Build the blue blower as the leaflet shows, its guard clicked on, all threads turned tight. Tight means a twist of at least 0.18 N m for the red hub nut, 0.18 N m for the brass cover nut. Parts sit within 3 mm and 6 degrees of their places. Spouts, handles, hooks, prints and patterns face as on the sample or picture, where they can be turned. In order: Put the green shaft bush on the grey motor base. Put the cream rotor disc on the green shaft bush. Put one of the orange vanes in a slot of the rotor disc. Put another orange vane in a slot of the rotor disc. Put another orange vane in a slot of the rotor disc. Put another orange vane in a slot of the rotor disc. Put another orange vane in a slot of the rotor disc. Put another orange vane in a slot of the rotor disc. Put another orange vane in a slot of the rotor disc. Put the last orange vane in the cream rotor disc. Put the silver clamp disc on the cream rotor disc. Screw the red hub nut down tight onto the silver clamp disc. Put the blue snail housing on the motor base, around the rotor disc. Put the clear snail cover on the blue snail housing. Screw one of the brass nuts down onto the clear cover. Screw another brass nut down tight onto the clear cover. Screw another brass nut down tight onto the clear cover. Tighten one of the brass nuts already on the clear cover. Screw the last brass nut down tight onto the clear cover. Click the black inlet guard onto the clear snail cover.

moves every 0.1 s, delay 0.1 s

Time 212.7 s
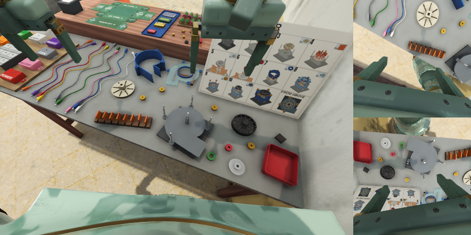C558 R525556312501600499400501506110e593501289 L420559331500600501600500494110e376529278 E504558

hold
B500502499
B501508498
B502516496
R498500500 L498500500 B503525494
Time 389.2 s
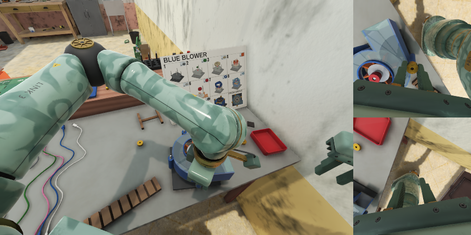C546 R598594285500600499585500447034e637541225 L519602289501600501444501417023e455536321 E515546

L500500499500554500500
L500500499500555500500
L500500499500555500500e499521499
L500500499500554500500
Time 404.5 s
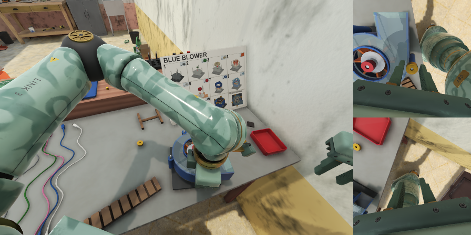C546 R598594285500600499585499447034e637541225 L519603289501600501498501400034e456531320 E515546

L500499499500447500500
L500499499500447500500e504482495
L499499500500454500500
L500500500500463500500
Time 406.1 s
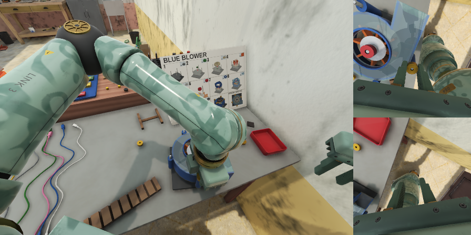C546 R598594285500600499585500447034e637541225 L519603289501600501514501401023e456529320 E515546

L499500500500555500500e496523503
L499500500500555500500
L499500500500555500500
L500500500500555500500
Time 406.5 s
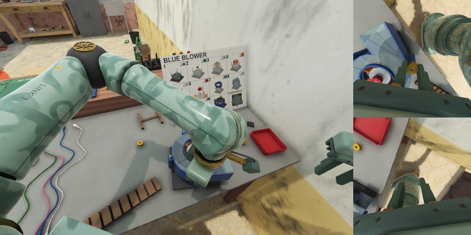C546 R598594285500600499585500447034e637541225 L519603289501600501437501422023e454538321 E515546

L500500500500554500500e498522500
L500500500500554500500
L500501500500554500500
L500502500500555500500e500523498
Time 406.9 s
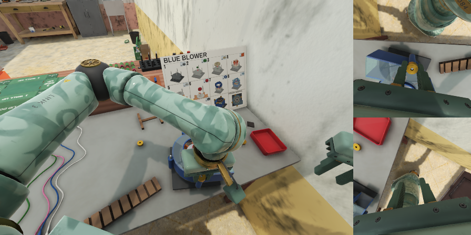C546 R598594285500600499585499447034e637542225 L519603289501600500400501494023e454547321 E515546

L500503500500554500500
L500504500500555500500
L500505500500554500500e500525495
L500505500500554500500e501526494
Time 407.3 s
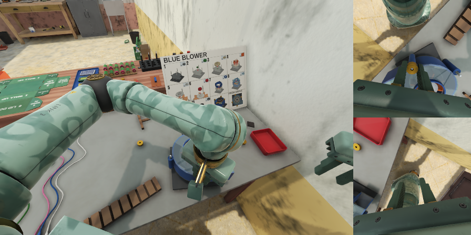C546 R598594285500600499585499447034e637541225 L518603289501600500428501570023e453555321 E515546

L500505500500555500500e501525494
L500505500500553500500e501524493
L500505500500547500500e501521493
L500505500500538500500e501518494
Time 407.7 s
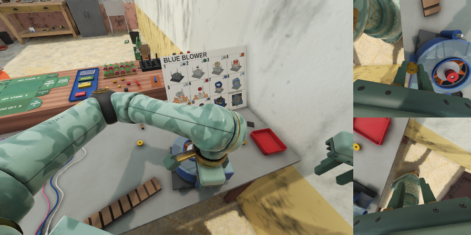C546 R598594285500600499585500447034e637542225 L518603289500600500501500600023e454564318 E515546

L500505500500521500500
hold
hold
L500503500
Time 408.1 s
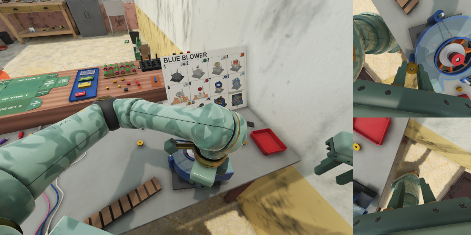C546 R598594285500600499585499447034e637542225 L518603289500600500537500593023e455568317 E515546

L500501500500499500511
L500500500
hold
hold
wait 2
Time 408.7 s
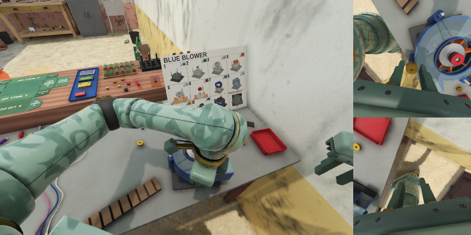C546 R598594285500600499585499447034e637541225 L518603289500600500536500593034e454568317 E515546

L500498499
L500489499
L500480501500499500500
L500480505500492500500
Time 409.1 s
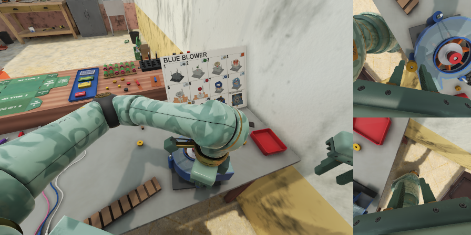C546 R598594285500600499585499447034e637541225 L518600289500600500536500593034e455566318 E515546

L500484511500483500505
L501488520500470500500
L503490528500458500500e491481505
L503493532500453500500e491483504
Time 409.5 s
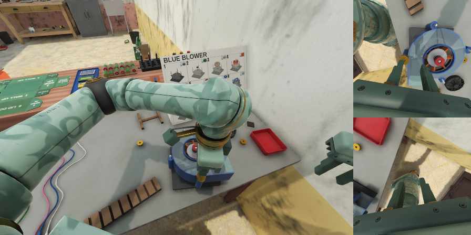C546 R598594285500600499585499447034e637541225 L519594296500600500502500600039e453556320 E515546

L503496533500452500500e491483503
L503498533501451500500e493484502
L503500533501450500500
L503502532500451500500
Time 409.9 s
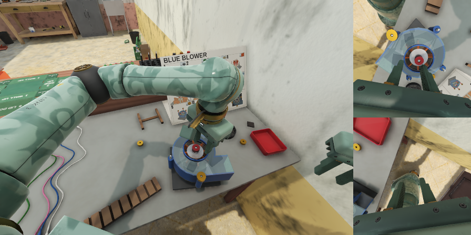C546 R598594285500600499585499447034e637542225 L520592311500600500434500575039e450549322 E515546

L503503533501452499500
L503506533501451500500
L503508532500451500500
L503511533501451500500
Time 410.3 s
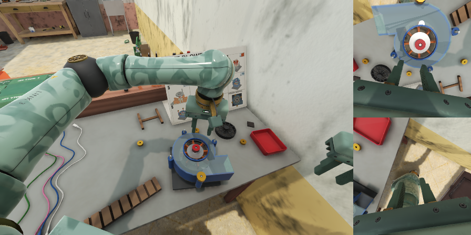C546 R598594285500600499585499447034e637542225 L521595325500600500400500509039e449544322 E515546

L503514532501452500500
L503518532501451499500
L503522533500451499500
L503530532500452500500
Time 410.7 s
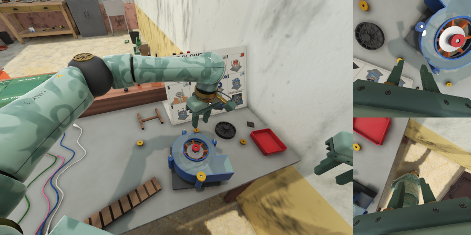C546 R598594286500600499585499447034e637542225 L522602340501600500421501439039e452543322 E515546

L503538531501453500500
L503540525501462500500
L502537517500473500500
L501528509501483500500
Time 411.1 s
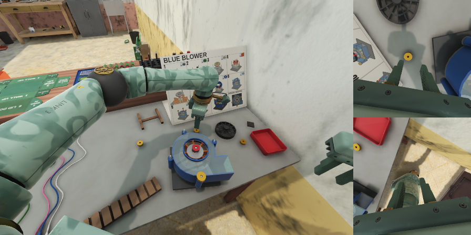C546 R598594285500600499585499447034e637542225 L523618352500600500473500404039e459550320 E515546

L500517504501492500500
L500507501
hold
hold
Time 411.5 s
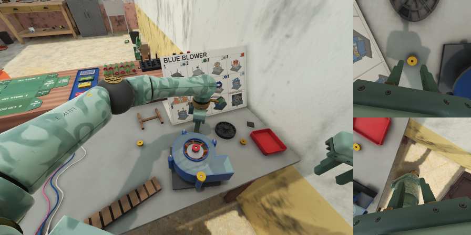C546 R598594285500600499585499447034e637542225 L523624355500600500484500401039e462555319 E515546

L500500499
L500501499
L500507499500502500500
L500514500500504500500
L500517500
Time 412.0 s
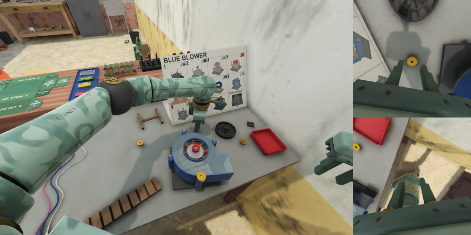C546 R598594285500600499585499447034e637542225 L524626354500600500483500401039e463556319 E515546

L500516500
L500511500
L500507499
hold
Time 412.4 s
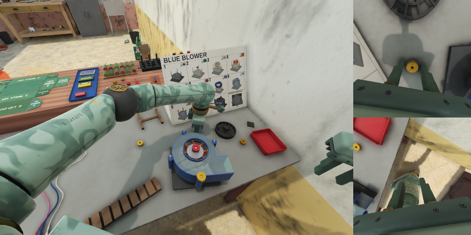C546 R598594285500600499585499447034e637542225 L524632355500600500480500402039e464560317 E515546

hold
L500500500500500499461
hold
L499499499500500500500
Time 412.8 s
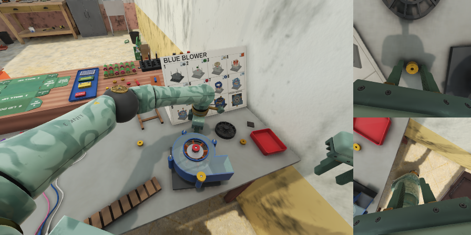C546 R598594285500600499585499447034e637542225 L524633355501600500480500402034e464560317 E515546

hold
L500499500
hold
hold
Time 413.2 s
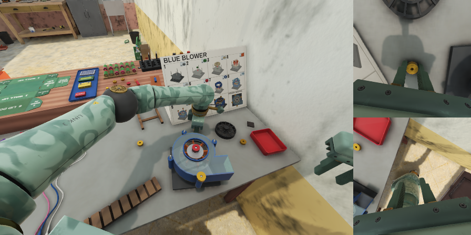C546 R598594285500600499585499447034e637542225 L523633355500600500480500402024e464560317 E515546

hold
L499488499
L498476497500497500500
L494462491500488500500
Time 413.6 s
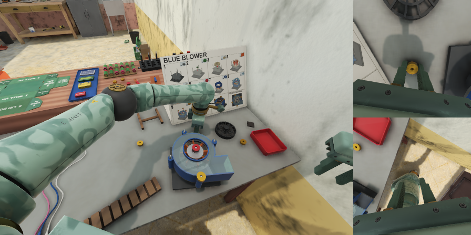C546 R598594285500600499585499447034e637542225 L523630354501600500481501402024e463559317 E515546

L488454483500478500500
L483450476500469500500e469458510
L480452472499463500500e471454506
L478455469498459501500
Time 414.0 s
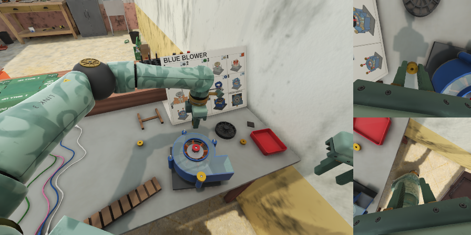C546 R598594285500600499585499447034e637541225 L518610346501600502518502402024e452546322 E515546

L478460469498459501500
L480468472499463500500
L484478477499470500500
L490488485499480500500
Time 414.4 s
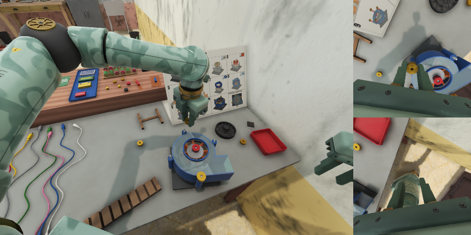C546 R598594285500600499585500447034e637542225 L510595334501600502568501426024e441527321 E515546

L494494492499488500500
L497498496499494501500
hold
hold
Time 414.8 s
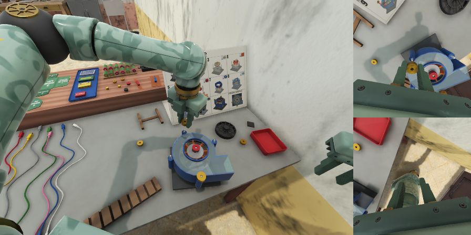C546 R598594285500600499585499447034e637541225 L508592331500600501579500439024e438522320 E515546

L500508499
L499515499
L499515500
L500511500
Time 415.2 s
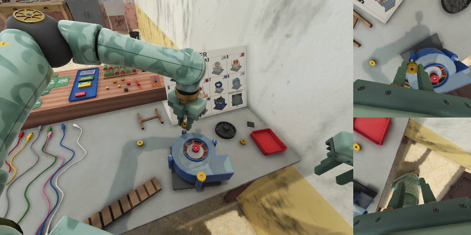C546 R598594285500600499585499447034e637541225 L508597331500600500579500438024e438524320 E515546

L500507499
L500504500501500499500
L500502500
L499502499500500500500
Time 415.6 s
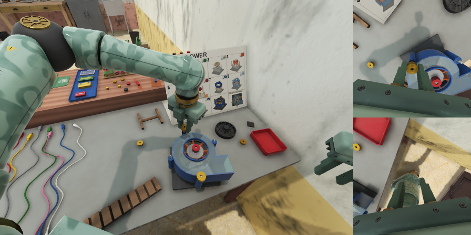C546 R598594285500600499585499447034e637541225 L508600331501600501579500438024e438527321 E515546

L499504499
L500505500
L500504500
L500504500
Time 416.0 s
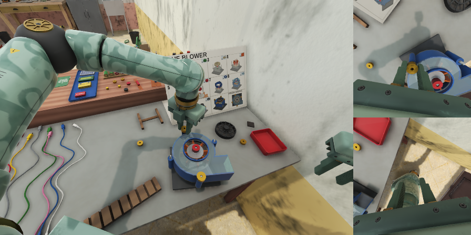C546 R598594285500600499585499447034e637541225 L508602331501600501579500438024e438528321 E515546

hold
hold
hold
L499501499500514500500
L499500499500530500500
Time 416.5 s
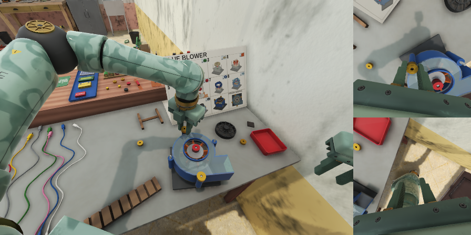C546 R598594285500600499585499447034e637542225 L508602331501600501579500438023e438528321 E515546

L499500499500541500500
L500500500500549500500
L500500500500551500500
L500500500500552500500
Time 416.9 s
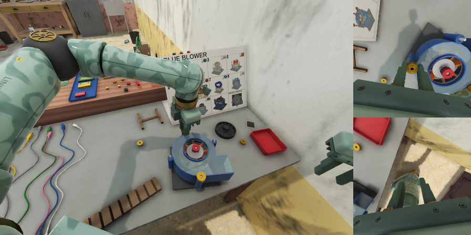C546 R598594285500600499585499447034e637541225 L508602331501600501532501405023e437533322 E515546

L500500500500552500500
L500500500500551500500
L500500500500552500500
L500500500500552500500
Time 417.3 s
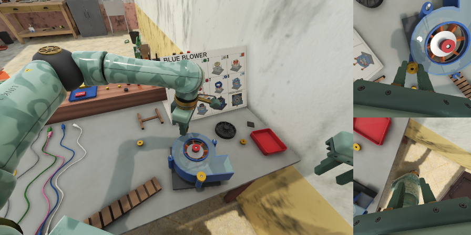C546 R598594285500600499585499447034e637541225 L508602331501600501455501411023e436540322 E515546

L500500500500552500500
L500500500500551500500
L500500500500552500500
L500500500500552500500
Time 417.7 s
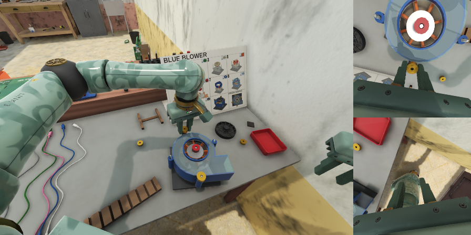C546 R598594285500600499585499447034e637541225 L507602331501600500405501468023e435547322 E515546

L500500500500552500500
L500500500500552500500
L500500500500551500500
L499500500500550500500
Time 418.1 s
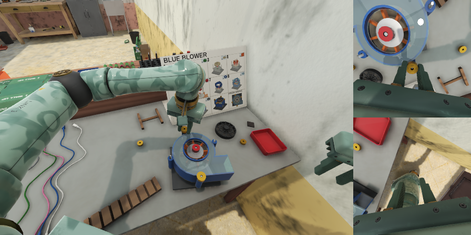C546 R598594285500600499585499447034e637541225 L507602331500600500411500546023e436553321 E515546

L499500500500544500500
L500500500500535500500
L500500500500520500500
hold
